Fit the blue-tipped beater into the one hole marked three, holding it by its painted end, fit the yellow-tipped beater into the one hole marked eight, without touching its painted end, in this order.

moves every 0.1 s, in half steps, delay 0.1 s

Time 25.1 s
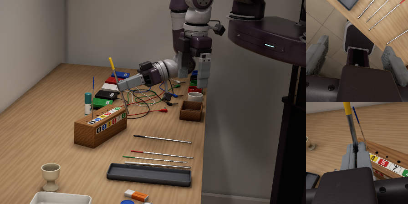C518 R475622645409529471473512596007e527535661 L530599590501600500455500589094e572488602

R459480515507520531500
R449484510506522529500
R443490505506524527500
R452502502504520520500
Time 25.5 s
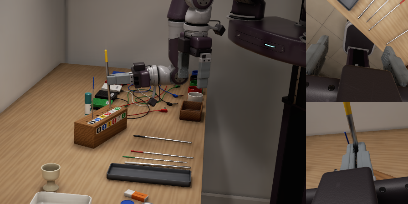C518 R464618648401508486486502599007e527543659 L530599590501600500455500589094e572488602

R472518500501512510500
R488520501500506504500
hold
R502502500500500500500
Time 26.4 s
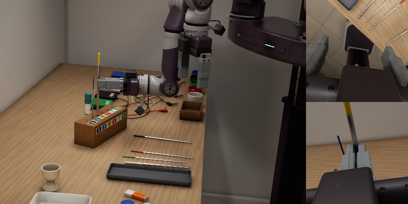C518 R458621648400500495495500600007e526553658 L530599590501600500455500589094e572488602

R504512498
R504510500
R502508500
R502510502
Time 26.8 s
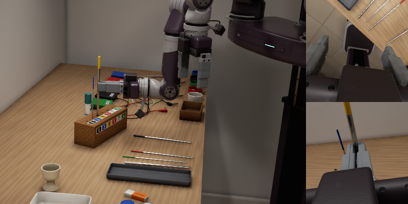C518 R459624648400500495495500600007e526556658 L530599590501600500455500589094e572488602

hold
R502500500
hold
hold
R502510500
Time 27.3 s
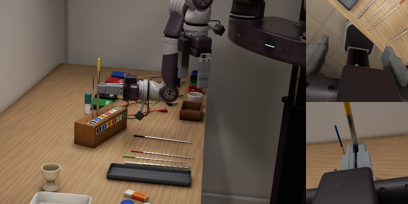C518 R458625648400500495495500600007e527557658 L530599590501600500455500589094e572488602

R502524500
R502528500
R502528500
R502530500
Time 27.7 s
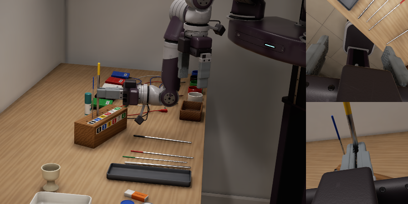C518 R458630648400500495495500600007e527562658 L530599590501600500455500589094e572488602

R502530500
R502526500
R504522500
R502516500
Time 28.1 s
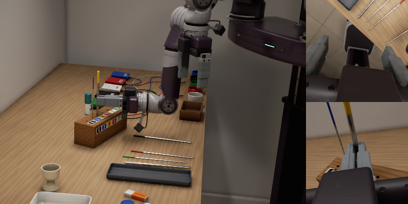C518 R458637648400500495495500600007e528569659 L530599590501600500455500589094e572488602

R502512500
hold
hold
hold
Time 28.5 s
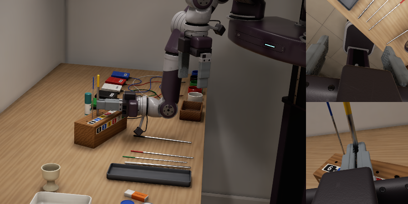C518 R458639648400499495495500600007e529572660 L530599590501600500455500589094e572488602

R502502500500498498513
hold
R502502500500500500500
hold
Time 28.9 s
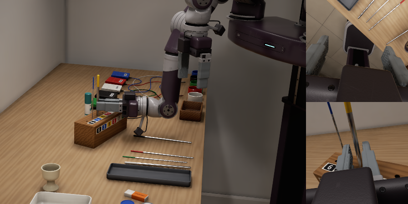C518 R458640648400500494494500600020e529572660 L530600590501600500455500589094e572488602

R506496501
R522494502
R540494503500500500520
R560486503
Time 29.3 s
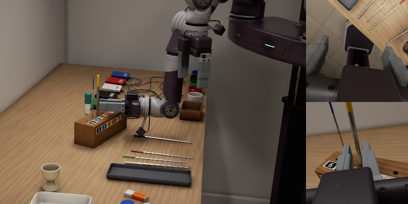C518 R462640648400500494494500600020e529572659 L530599590501600500455500589094e572488602

R576476504500502500540
R578466505500502500538
R572460504500500502525
R554466503
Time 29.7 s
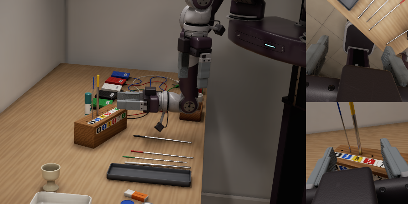C518 R477634649400501494494499600091e535565654 L530599590501600500455500589094e572488602

R536476501
R518488502
R506494502
hold
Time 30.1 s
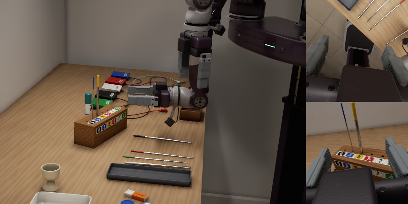C518 R483630649400500494494499600094e540561650 L530599590501600500455500589094e572488602

hold
hold
hold
R502498500
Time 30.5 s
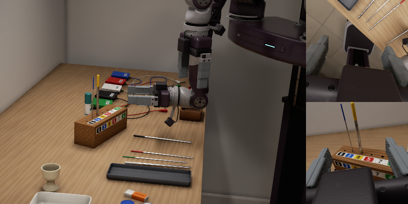C518 R483630650400500494494499600094e540561650 L530599590501600500455500589094e572488602

hold
hold
hold
hold
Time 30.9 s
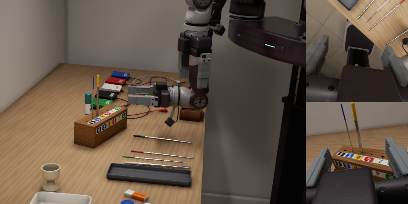C518 R483630649400500494494499600094e540561650 L530599590501600500455500589094e572488602

done
